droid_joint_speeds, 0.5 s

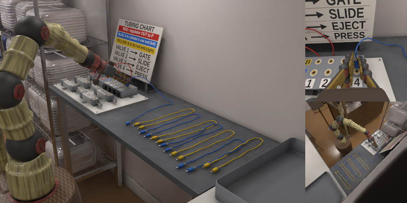R joints -39 -14 53 83 -74 30 95, 643 323 90, 81 4 -58, 5 -100 0, 11. Torso joints 42. Camera -170 -1027 635, 54 75 -39, 81 -59 0

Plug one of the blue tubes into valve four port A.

[-0.03, -0.05, 0.03, 0.03, -0.03, 0.03, 0.04, 0.95, 0.000]
